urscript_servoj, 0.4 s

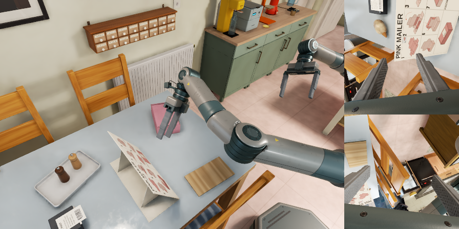R joints 84 26 -65 95 -50 86 -15, 497 26 437, -49 59 -64, -85 -17 50, 128. L joints 112 56 -109 65 66 -112 23, 597 714 414, -24 56 -79, 32 -72 -61, 60. Torso joints 757. Base. Camera 86 980 1100, 62 -36 -70, -49 -87 2
servoj([1.4711, 0.4552, -1.1319, 1.6587, -0.8783, 1.4940, -0.2581]) # right
rq_move(0) # right
servoj([1.9470, 0.9843, -1.8945, 1.1398, 1.1563, -1.9540, 0.4025]) # left
rq_move(135) # left
set_torso([0.757])
set_base([0.000, 0.000, 0.0000])

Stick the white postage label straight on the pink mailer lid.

servoj([1.4701, 0.4540, -1.1326, 1.6528, -0.8786, 1.4965, -0.2616]) # right
servoj([1.9438, 0.9793, -1.8947, 1.1325, 1.1572, -1.9520, 0.4002]) # left
set_base([-0.054, 0.100, -0.1287])
